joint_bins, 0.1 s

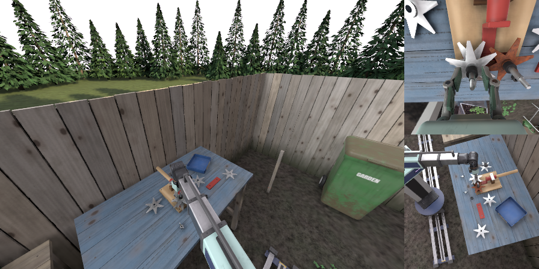R joints -43 90 111 108 0 -91 -18, 550 459 91, 0 0 -100, 87 -49 0, 42. Torso joints 663. Base. Camera 43 192 840, 85 21 -48, 24 -97 0

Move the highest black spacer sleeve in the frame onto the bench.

128 128 128 128 128 128 128 6 128 128 128 128
